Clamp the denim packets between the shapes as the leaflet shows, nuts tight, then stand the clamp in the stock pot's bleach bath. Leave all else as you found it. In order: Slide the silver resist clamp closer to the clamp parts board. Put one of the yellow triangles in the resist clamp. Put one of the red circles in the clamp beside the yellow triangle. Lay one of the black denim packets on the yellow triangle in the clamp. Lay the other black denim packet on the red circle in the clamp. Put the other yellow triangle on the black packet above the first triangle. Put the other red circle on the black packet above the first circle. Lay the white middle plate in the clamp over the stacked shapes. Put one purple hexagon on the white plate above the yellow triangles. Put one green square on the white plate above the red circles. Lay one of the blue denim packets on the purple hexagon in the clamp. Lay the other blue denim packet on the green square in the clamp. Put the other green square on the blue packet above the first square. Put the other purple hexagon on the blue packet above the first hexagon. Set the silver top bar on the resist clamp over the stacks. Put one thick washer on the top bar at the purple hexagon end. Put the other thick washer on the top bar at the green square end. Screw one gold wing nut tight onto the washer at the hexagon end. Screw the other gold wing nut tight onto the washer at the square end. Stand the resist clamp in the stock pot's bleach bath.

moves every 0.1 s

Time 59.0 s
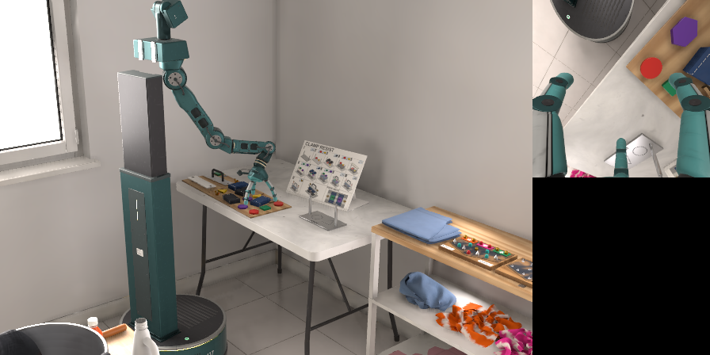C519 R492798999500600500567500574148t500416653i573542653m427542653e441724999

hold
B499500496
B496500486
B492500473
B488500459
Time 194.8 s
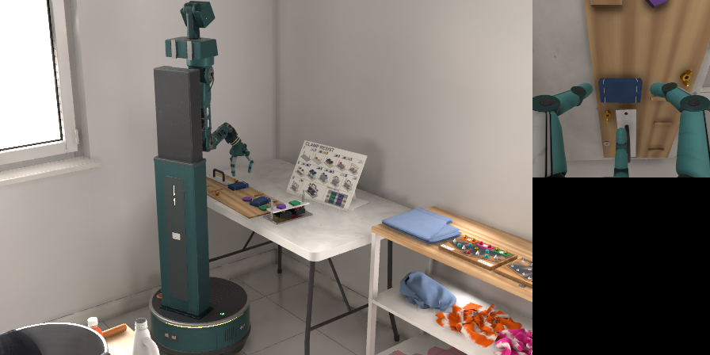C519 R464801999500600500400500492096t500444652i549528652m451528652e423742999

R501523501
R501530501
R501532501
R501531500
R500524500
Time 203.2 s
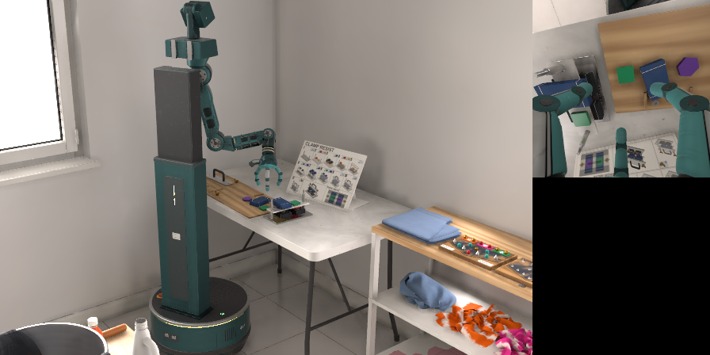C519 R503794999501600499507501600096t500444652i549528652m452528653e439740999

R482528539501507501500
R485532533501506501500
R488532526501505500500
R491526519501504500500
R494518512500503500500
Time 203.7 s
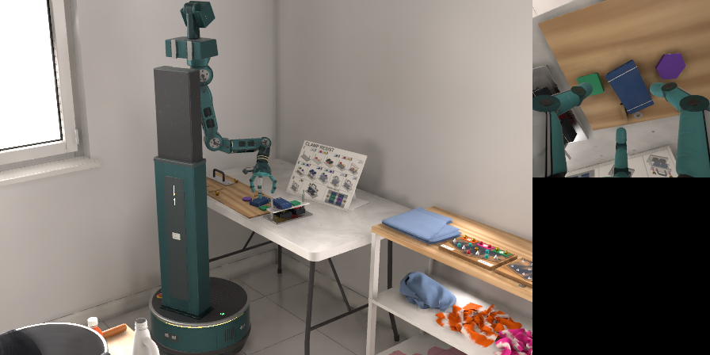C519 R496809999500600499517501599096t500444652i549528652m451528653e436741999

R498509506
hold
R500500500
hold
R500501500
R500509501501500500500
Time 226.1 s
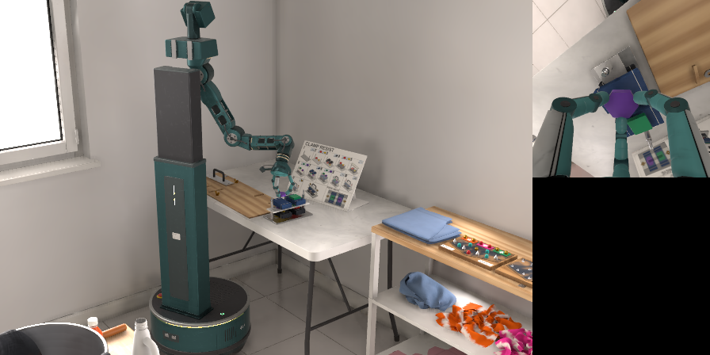C519 R520793999500600500542500591042t500471652i526515651m475514652e463731999

hold
R500500500499500500500
hold
hold
R500508502500501500500
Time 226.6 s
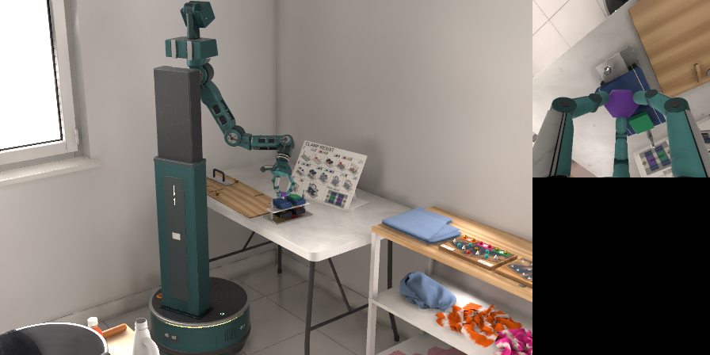C519 R520793999500600499542500591042t500471652i526515651m475514652e464731999

R499517503501501501500i490493496
R499519502
R500516501
R500509500
hold
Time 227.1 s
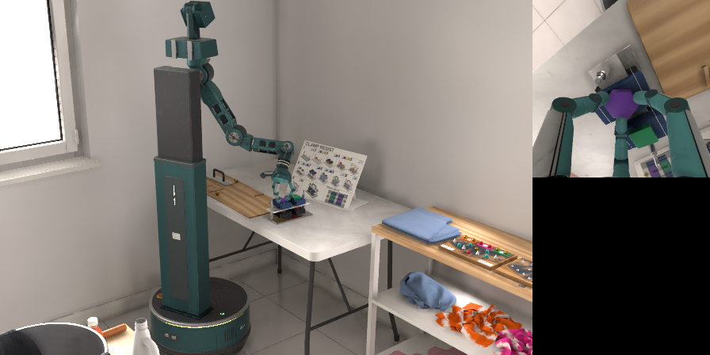C519 R520801999499600500542500591042t500471652i526515651m475514652e465730999

R500500500
hold
Rt500506498i492495498m508495497
Rt500502499i497498499m503498499
Rt500499500i501500500m499500500
Rt500499500m499501500
Rt500498500i502501500m498501500
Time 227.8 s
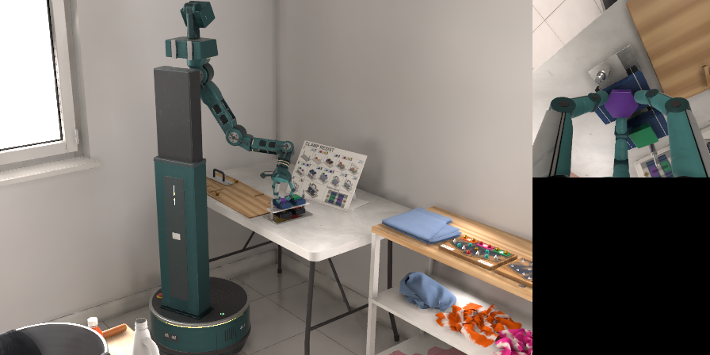C519 R520801999499600500542500591045t500469652i527516652m473515652e465730999

Rt500498500i502501500m498501500
Rt500497500i503502500m498501500
Rt500497500i502501500m497502500
Ri502501500
Rt500498500
R500499500
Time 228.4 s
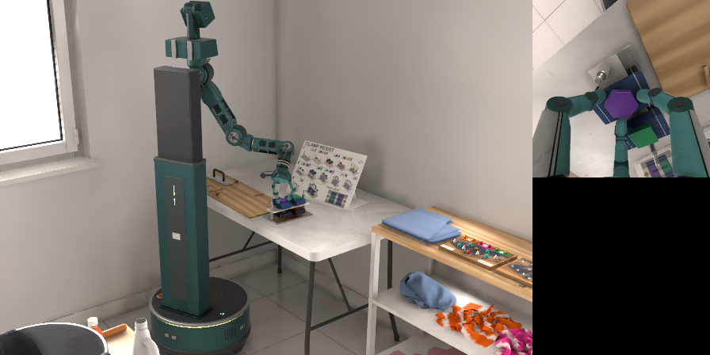C519 R520801999499600500542500591054t500465652i530517652m470517652e465730999

R500495500
R499490500
R499488500499500499500
R500490500m499500500
R500494501
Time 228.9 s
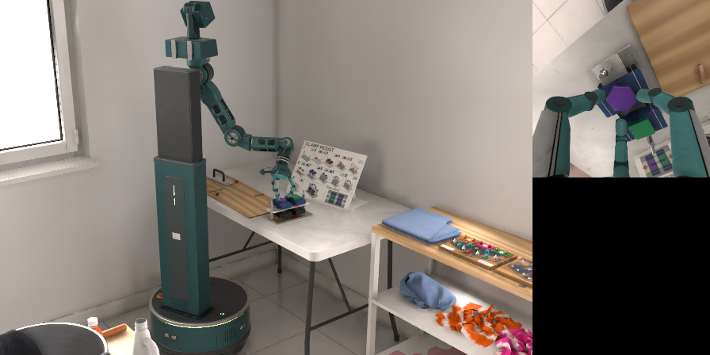C519 R520796999500600499542500591054t500464652i530518652m469518652e464731999

hold
R500500500
hold
R500499500t500502500i498499500m502499500
R499494502500501500500t500507500i494496500m507496500
R497490505500502500500t500501500i498499500m502499500
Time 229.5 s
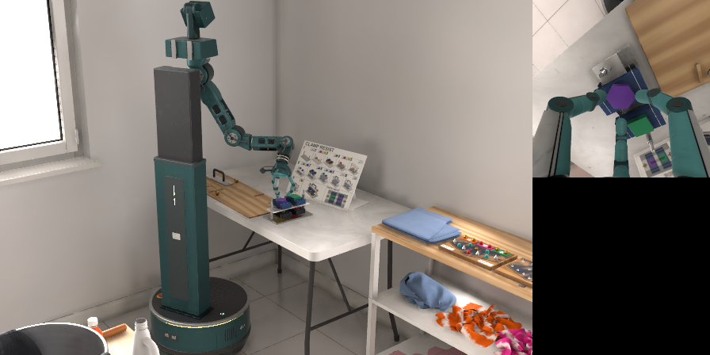C519 R520794999500600499543500590047t500468652i527516652m472516652e463731999

R494492510500505500500t500509497i488493496m512493496
R490497515500509500500t500503500i498499500m502499500
R486500522500512500500t500503501i498499501m503498501
R484502527500513500500t500501502i500500502m500500502
R484502526500510496500i501500501m500500501
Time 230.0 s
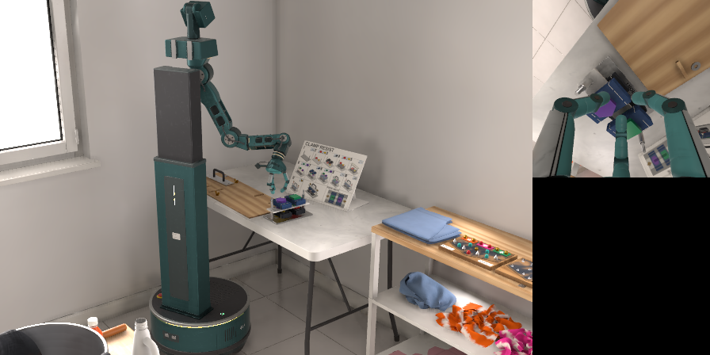C519 R513793999501600499559500581037t500472652i523513652m477513652e459734999

R485502523500507492500t500510497i488493495m512493495
R483502526500506488500t500502500i499499500m501499500
R480502530500506485500t500506498i493496497m507496497
R478503531502508484500t500497501i505503502m495503502
R479503530505510485500t500497501i504502502
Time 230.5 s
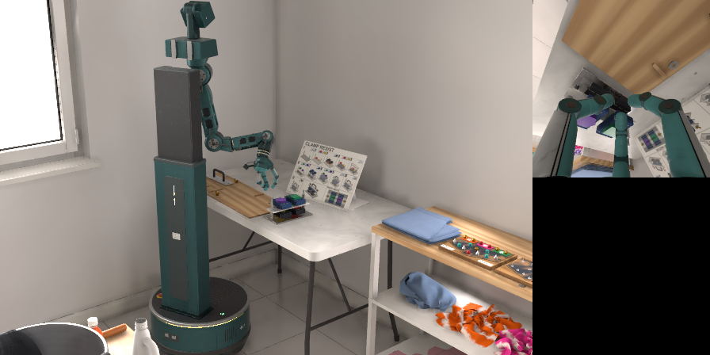C519 R504794999526597498568483572027t500477651i519511651m481511651e437740999

R481502529507512487500
R483502527508513490500
R484502525509514492500
R485502524509514493500
R485502523510515495500
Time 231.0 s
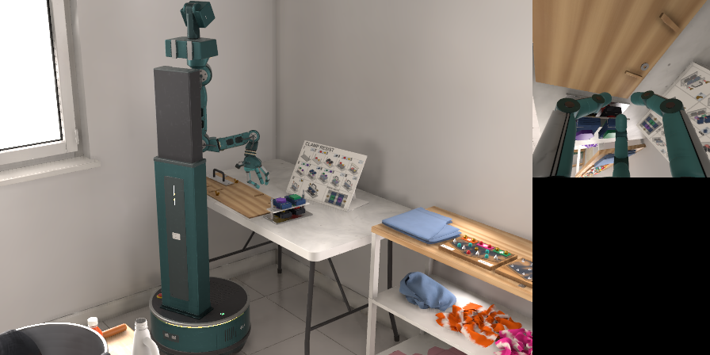C519 R495795999542591503578462549034t500475652i522513653m478513652e420741999

R486502522511515497500
R487502521511515498500
R487502521510516499500
R487502520510516501500
R488501520510515502500
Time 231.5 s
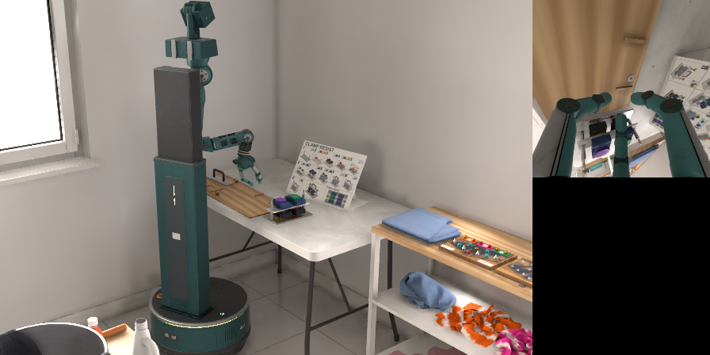C519 R488796999545589507587454516034t500475652i522513653m478513652e413741999

R488501520510515503500
R488502520510515505500
R488502520509515506500
R488501521509515507500
R487501522508515509500
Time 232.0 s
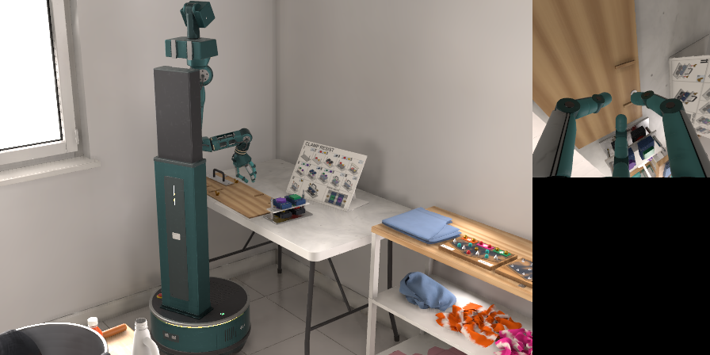C519 R481797999538592510591464483034t500475652i522513653m478513652e411741999

R487502523507514510500
R486502524505513511500
R486501526504513513500
R485501528502512514500
R484502529500510515500
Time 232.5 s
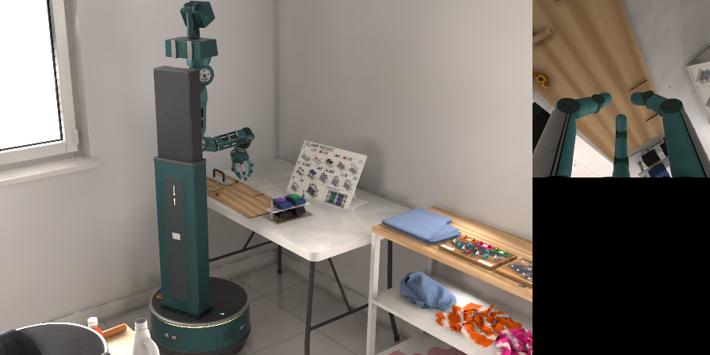C519 R472798999519598508590486459034t500475652i522513653m478513652e416741999

R484502530497508515500
R484502530495506514500
R485502528495507511500
R485502526497508507500
R482502527499512503500
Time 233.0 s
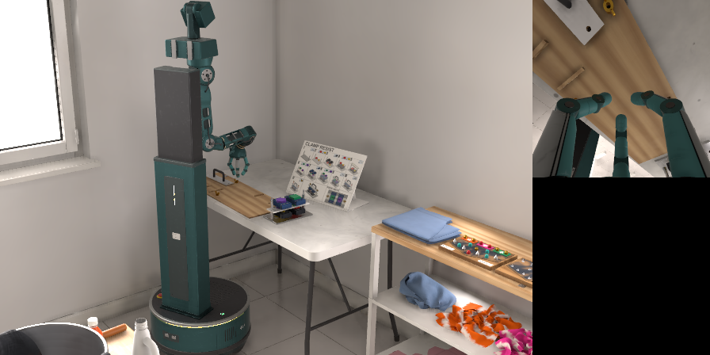C519 R463799999500600499584500446034t500475652i522513653m478513652e426742999

R480502531500516501500
R479502534501518500500
R479502535501519500500
R478502535501519500500
R479502535501519500500
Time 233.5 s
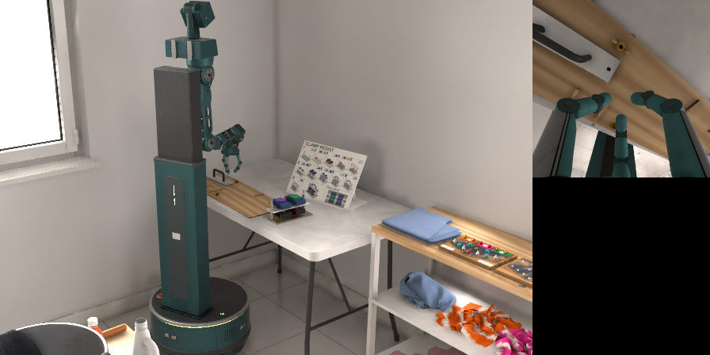C519 R451800999499600499562500421034t500475652i522513653m478513652e425742999

R480503535501519499500
R479503535501519499500
R479502535501519500500
R479502536501519500500
R480502534501517500500
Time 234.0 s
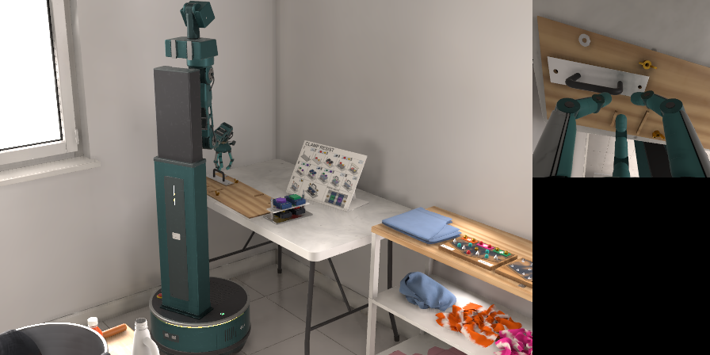C519 R440802999500600499531500405034t500475652i522513653m478513652e426741999

R482501530501515500500
R486501522501512500500
R490501515501509500500
hold
R499500502
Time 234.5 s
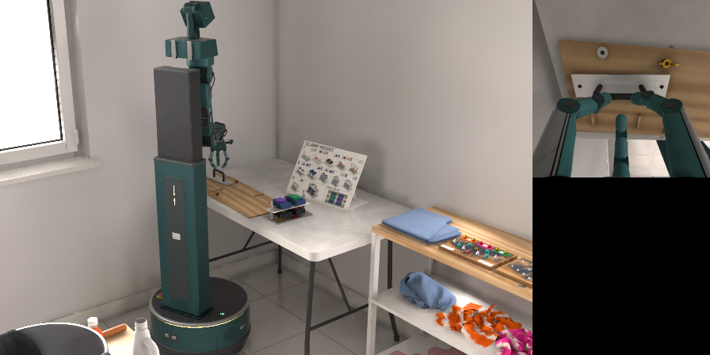C519 R434802999500600500515500401034t500475652i522513653m478513652e426740999

R500500500
hold
R500501500
R501506501
R502512502
R502519502500501500500
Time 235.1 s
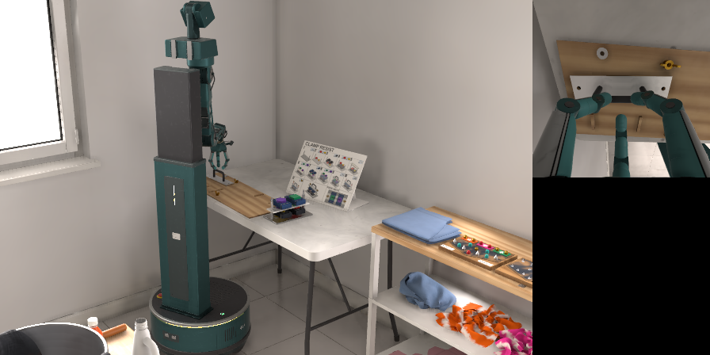C519 R434805999500600500515500401034t500475652i522513653m478513652e426740999

R501523501
R500521500
R500515500
R500507500
R500502500
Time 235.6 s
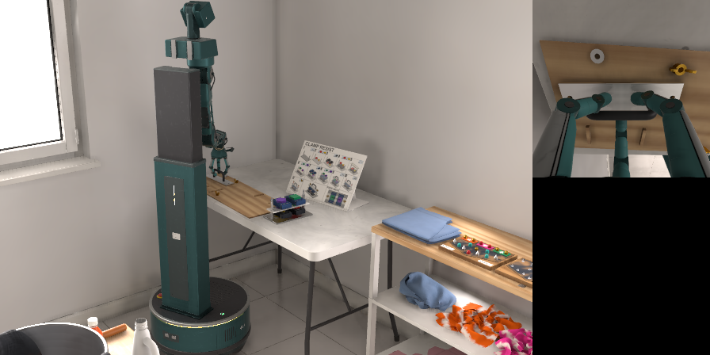C519 R435814999500600500514500401034t500475652i522513653m478513652e426740999

hold
hold
Rt500503500i497499500m502499500
Rt500505500i496497500m503498500
hold
Rt500505500i495497500m504498500
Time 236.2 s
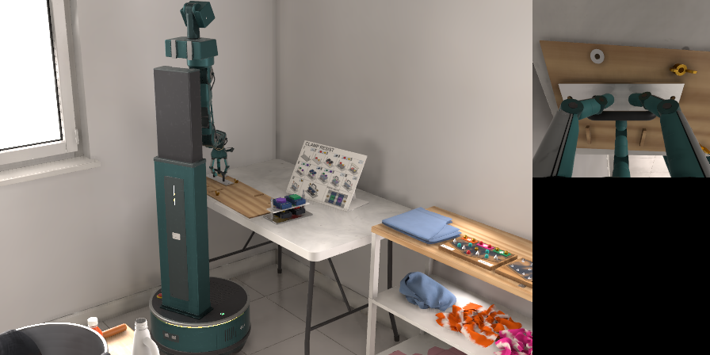C519 R435814999500600500514500401026t500479652i518511653m481511652e426740999

Rt500505500i495497500m503498500
Rt500505500i495497500m504498500
Rt500505500i495497500m504498500
Rt500505500i495497500m504498500
Rt500505500i495497500m504498500
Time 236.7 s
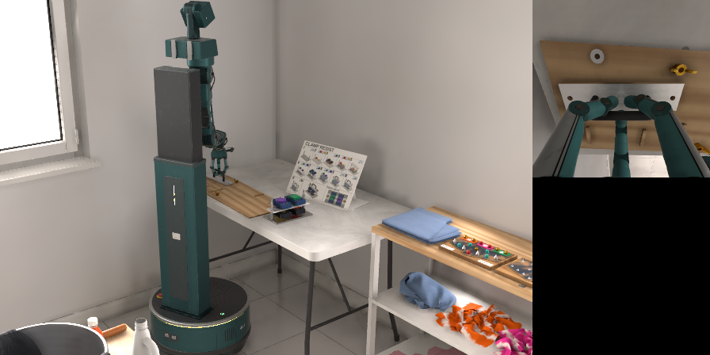C519 R435814999500600500514500401012t500487652i511507653m486508652e426740999

Rt500505500i495497499m504498500
Rt500505500i495497499m504498500
Rt500505500i495497500m504498500
Rt500505500m504498500
Rm504498500
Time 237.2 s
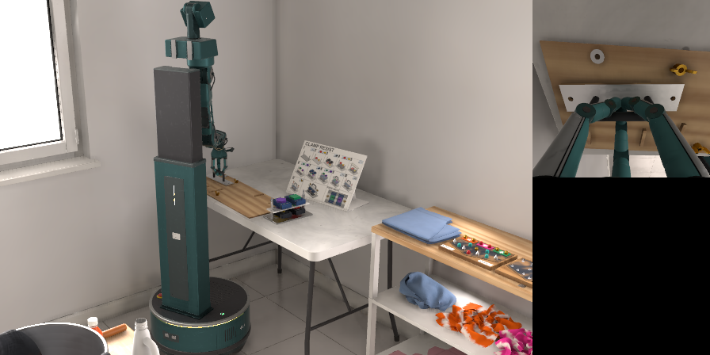C519 R435814999500600500514500401001t500492654i507504654m491505653e426740999

Rt500504499m504498500
Rm505497500
Rt500505498i494496497m503498498
Rt500507497i492496496m505497497
Rt500512494i486492491m511494492
R501499499t500514492i483490489m514492490
R505495493500503500500t500514492
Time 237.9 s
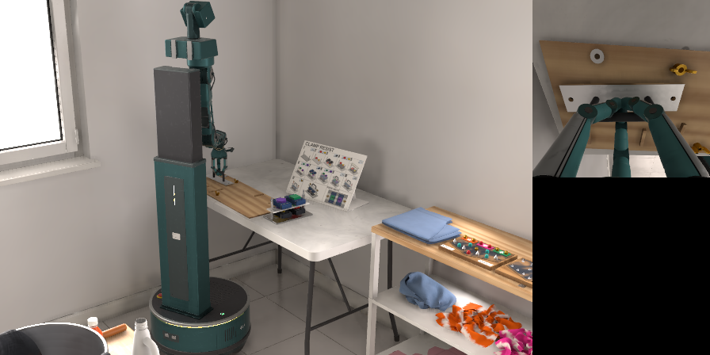C519 R435814999500600500514500401000t500493653i506503653m493504652e426740999

R510490486500506500500t500514492i483490489m514492491
R516482477500509500500t500515492i482490488m515492490
R521475469500512500500t500517490i479488485m517490488
R525472463500515500500t500519489i477486483m520488486
R527471461500516500500t500521487i474485480m523487483
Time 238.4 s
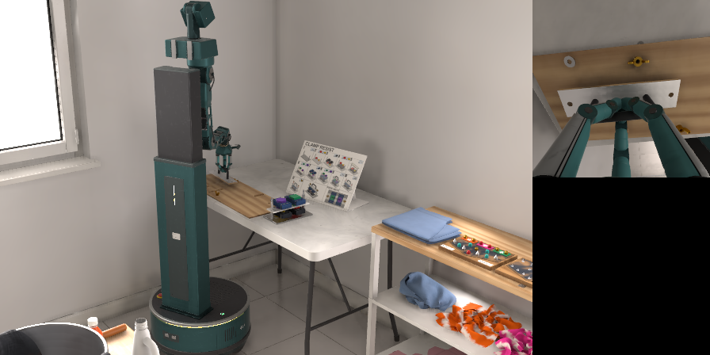C519 R444804999500600501495501400000t500494653i506503653m493504652e424741999

R527472461499516500500t500523485i472484477m525486480
R527473460499516500500t500525483i470482474m527484477
R529475459499517499500
R530479458499517499500
R530483456499517500500
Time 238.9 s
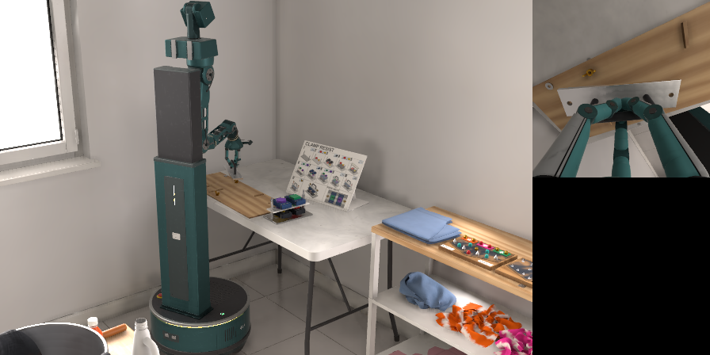C519 R459791999500600501465501406000t500494653i505503653m494504652e417741999

R531487455499517500500
R532491455499516499500
R532494455499516499500
R532497455499516500500
R532499454499516500500
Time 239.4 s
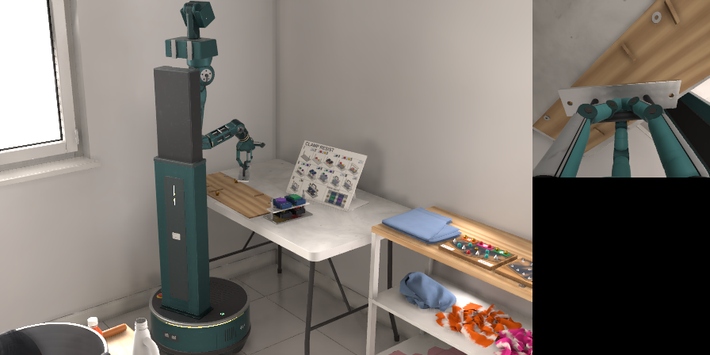C519 R476786999499600501438500421000t500494653i505503653m494504652e409740999

R533500454500516499500
R533500454500516499500
R532499454499516500500
R533498454499516500500
R533497454499516500500
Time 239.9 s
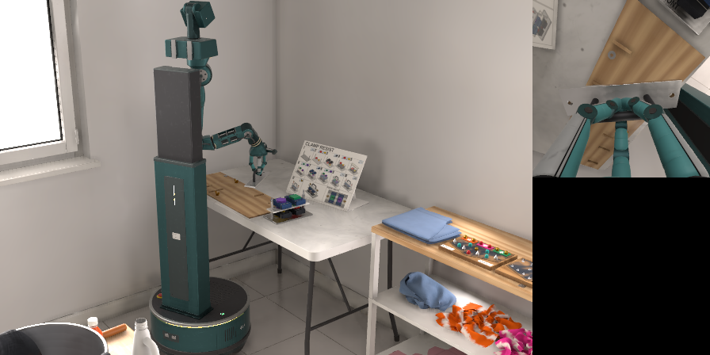C519 R493786999500600502418501443000t500494653i505503653m494503652e414741999

R533496454499516500500
R532495454499516500500
R532494454499516500500
R532492454499516499500
R531492455499516499500
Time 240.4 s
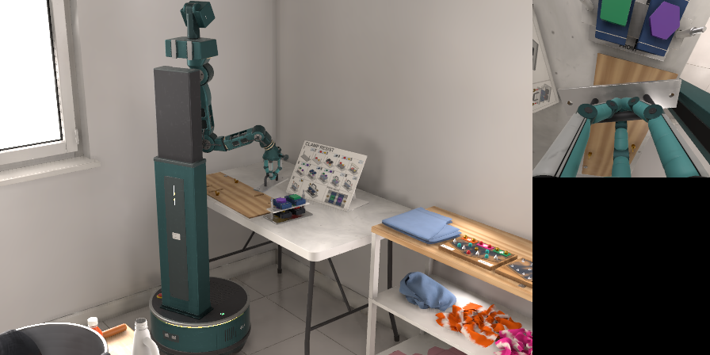C519 R511784999500600501405500470000t500494653i505503653m494503652e431741999

R529492458499515500500
R526493463499514500500
R520494471499511500500
R513496481499507500500
R507497491
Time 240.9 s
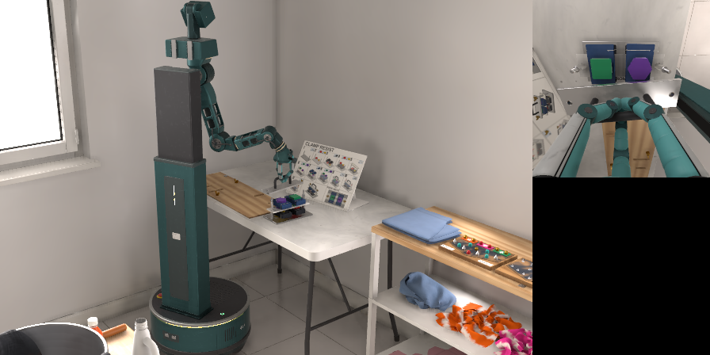C519 R523781999499600501400500492000t500494653i505503653m494503652e445738999

R502498497500501499500
R499499500500500499500
R499499501
hold
hold
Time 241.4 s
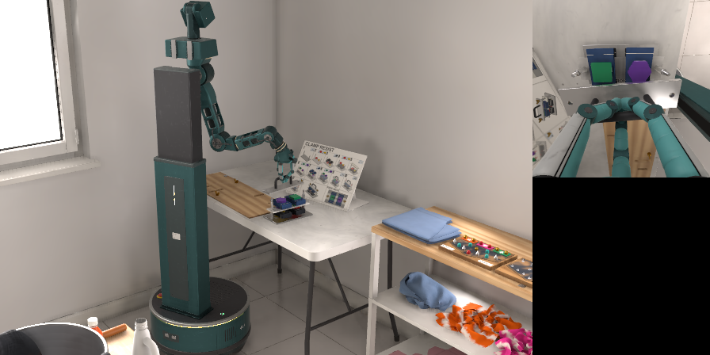C519 R524781999500600500400500493000t500494653i505503653m494503652e445738999

hold
hold
hold
R500499499
R501500498
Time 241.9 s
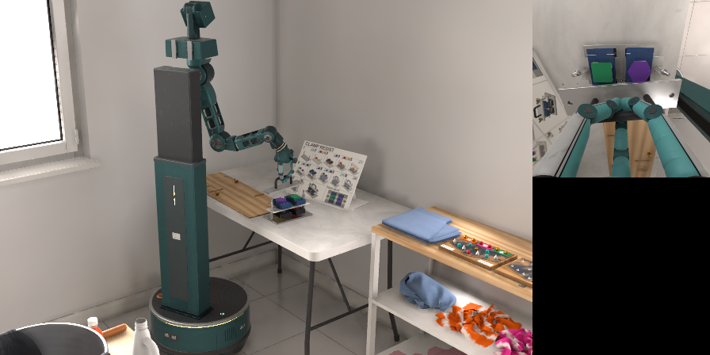C519 R524781999500600500400500493000t500494653i505503653m494503652e446738999

R503501495500501500500
R505502492500502500500
R507503489500503500500
R508504488500503500500
R508504488500502500500
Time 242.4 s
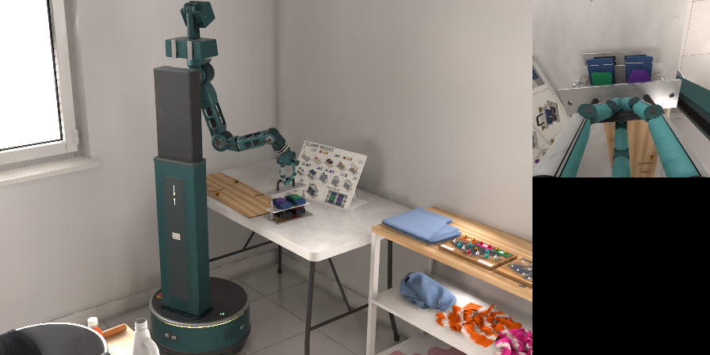C519 R527783999500600500400500497000t500494653i505503653m494503652e449737999

R506503491500502500500
R504502494
R501502497
R500503499
R500504500
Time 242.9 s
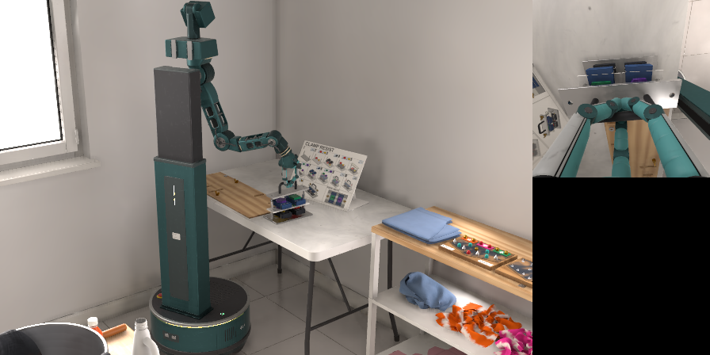C519 R529785999500600500400500499000t500494653i505503653m494503652e451736999

R500505501
R499506501
R499506500
R500506500
R500506500
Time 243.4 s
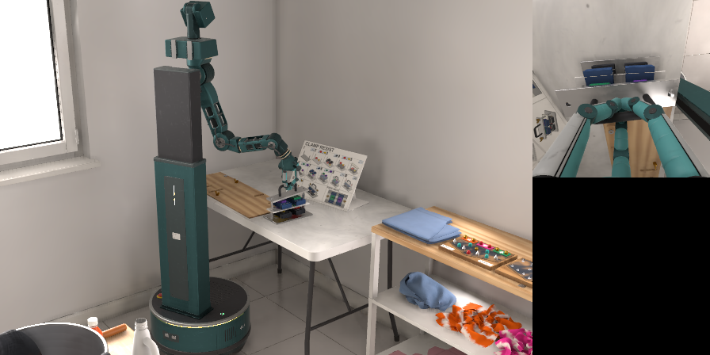C519 R529788999500600500400500499000t500494653i505503653m494503652e450736999

R500507500
R500507500
R499506500
hold
R499501500
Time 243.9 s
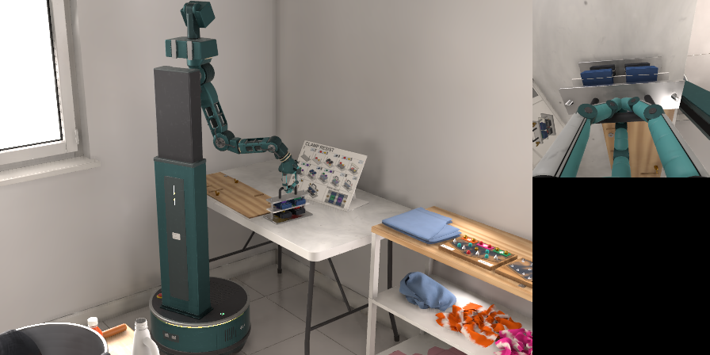C519 R529792999500600500400500499000t500494653i505503653m494503652e450736999

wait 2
Rm526485479
Rt500515489i480488483m517490486
Rt500495498i500500495m499501497
Rt500486499i515509499m486508500
Ri516509501m484509502
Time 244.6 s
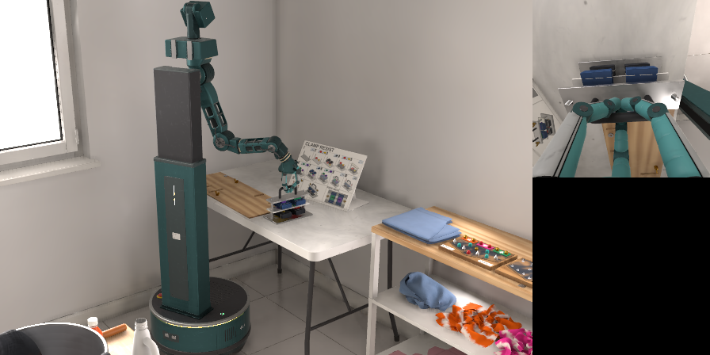C519 R529792999500600500400500499003t500489651i508504650m492505650e450736999

Rt500485501i514508502
hold
hold
hold
R500494500
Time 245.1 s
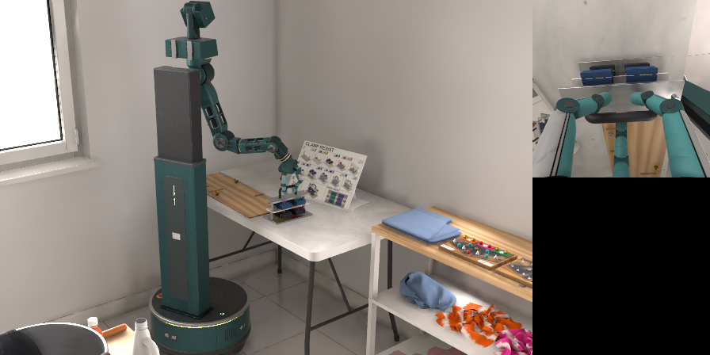C519 R529792999500600500400500499034t500475652i522512652m478513653e450736999

R500488500
R500485500
R500487500
R500492500
hold
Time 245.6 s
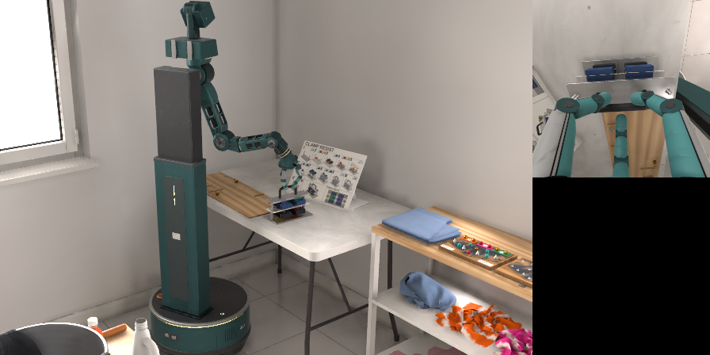C519 R529786999500600500400500499034t500474652i522512652m478513653e451736999

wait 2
Rt500497501i503502501m497501501
Rt500483505i515509504m485508504
Rt500465505i533519504m467519504
Rt500451501i540523501m457525500
Rt500460496i538522496m462522496
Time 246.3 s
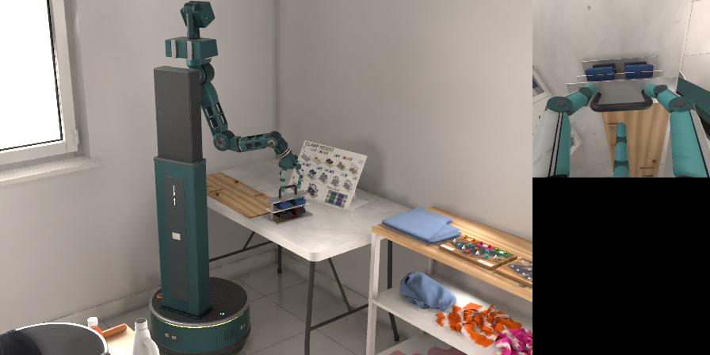C519 R529786999500600500400500499099t500441658i549528657m450529658e451736999

Rt500476495
Rt500488496
hold
hold
hold
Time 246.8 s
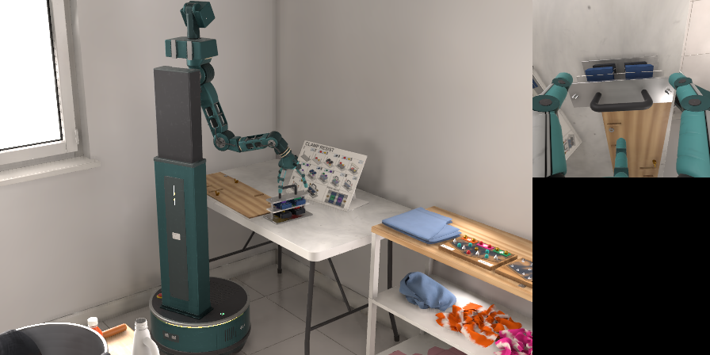C519 R529786999500600500400500499148t500415652i573542653m427542653e451736999

Rt500501501
R499498502500499500500t500510501i495497500m505497500
R498494506500495500500t500513501i491495500m510495500
R496490511500491500500t500511500i490494500
R494485516500487500500t500508499i491495499m509495499
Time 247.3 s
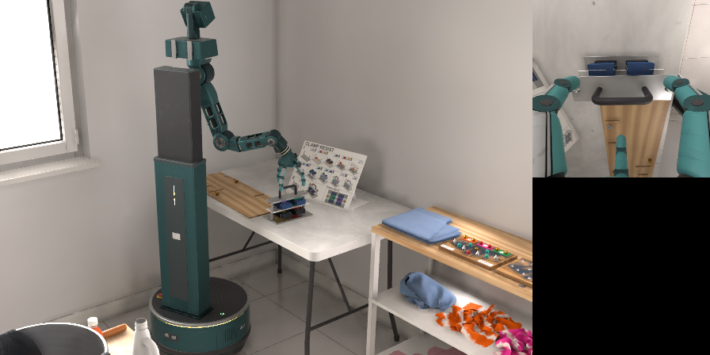C519 R528783999500600500400500492132t500427653i564537653m436537653e450737999

R492482520500484500500t500505499i491495499m509495499
R492481522500482500500t500505500i490494500m509495500
R491482523500482500500t500505500i489494500m510494500
R491484524501481501500t500507500i489494500m511494500
R490487525501481501500t500508500i490494500m510494500
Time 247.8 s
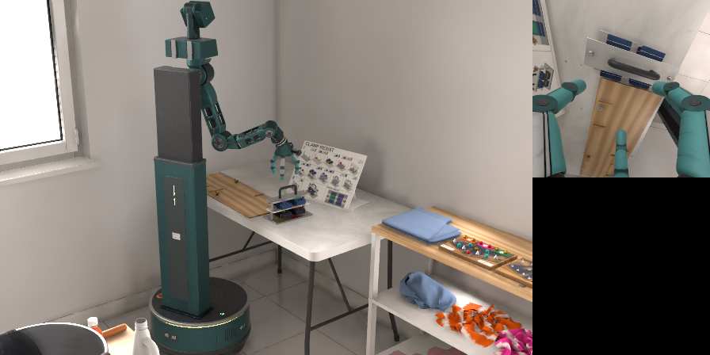C519 R523774999500600500409500460104t500435653i550529652m449529653e448737999

R490490526500481500500t500508500i489494500m510494500
R490494528500481500500t500508500i489494497m510494498
R489497528501482501500t500508500i490494493m510494494
R489501528501482501500t500509500i490494488m510494490
R490505526500481500500t500509500i490494487m511494486
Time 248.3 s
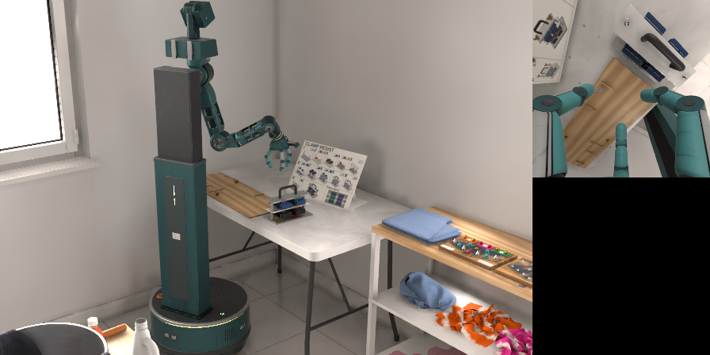C519 R518771999500600500428500431070t500448653i533519646m465520647e445738999

R492510524500481500500t500512494i490494490m510494489
R492514521501482500500t500512490i491495495m509495494
R493518518501481501500t500512487i498499499m503498498
R494523515500481501500t500512489i497498500m504498500
R496526513500481500500t500510493m503498500
